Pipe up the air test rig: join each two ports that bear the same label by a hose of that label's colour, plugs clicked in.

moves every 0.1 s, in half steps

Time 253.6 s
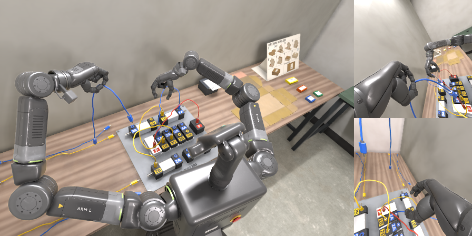C549 R499678434492595470403500525045t515517624i524577626m507577625r490540566l478539560e596661424 L448627393538585537452552429000t518461607i520448609m507455563r490457556l478458551e416652304

R499498497 L554402491512520496500e520454539
R484500490500506500500 L550408490512520496500e522454535
R467502480500510500500 L548414491512518496500e524456536
R448502472500514500500 L541424491512516496500e522464539
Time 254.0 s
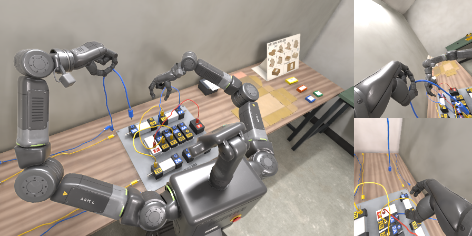C549 R495678433491595470404500528045t515517624i524577626m507577625r490540566l478539560e593660424 L458607391546581538444559441000t518461607i520448609m507455563r490457556l478458551e420642312

R439504468502516501500 L537432492510514497500e522474546
R435504467502516501500 L534440495508512496500e520480545
R435504467500516500500 L531448496507512498500e522482541
R437506468500518500500 L525456494507510498500
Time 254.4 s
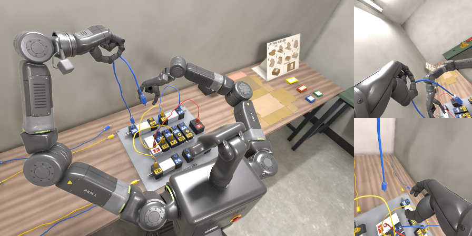C549 R481680426488595471408501539045t515517624i524577626m507577625r490540566l478539560e584657422 L465594390551577538440563451000t518461607i520448609m507455563r490457556l478458551e424637321

R439504468500518500500 L521464495505508498500
R450502474502514501500 L517470495
R465500479501510503500 L516478497503504499500
R484500490 L511486498
